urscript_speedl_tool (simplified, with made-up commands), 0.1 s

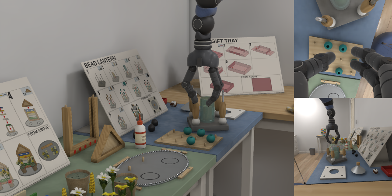R 188 397 1679, 0 100 1, 93 0 -36, 30, tips 0 -27 176, 15 25 178, -15 26 178. Base. Camera 538, 0 23 97, 100 2 0

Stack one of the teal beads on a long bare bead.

speedl(in_tool([-0.154, 0.092, 0.112, -0.03, 0.01, 0.09]), a=5)
rq_move(204)
set_thumb([0.000, 0.000, 0.000])
set_index([0.000, 0.000, 0.000])
set_middle([0.000, 0.000, 0.000])
set_base([0.000, 0.000, 0.00])
